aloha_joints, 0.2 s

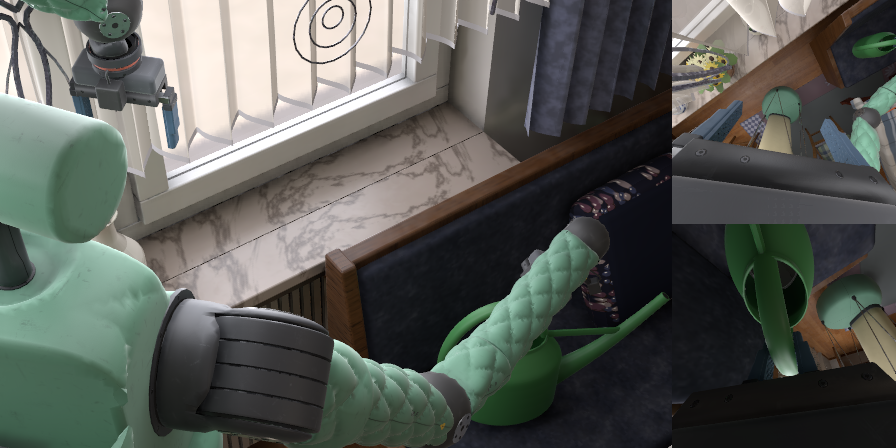R joints 31 15 21 56 25 -112 47, 790 -508 312, -20 49 -85, -93 -37 0, 26. L joints 168 11 -144 135 151 -44 56, 484 58 930, 4 3 -100, 0 -100 -3, 110. Torso joints 873. Camera -540 -451 1851, 69 15 -71, 20 -98 -2
[2.940, 0.193, -2.505, 2.360, 2.642, -0.764, 0.970, 1.00, 0.542, 0.268, 0.370, 0.970, 0.437, -1.961, 0.822, 0.24, 0.873]

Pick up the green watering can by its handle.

[2.940, 0.193, -2.505, 2.361, 2.642, -0.763, 0.971, 1.00, 0.549, 0.279, 0.316, 0.954, 0.430, -1.977, 0.740, 0.14, 0.874]
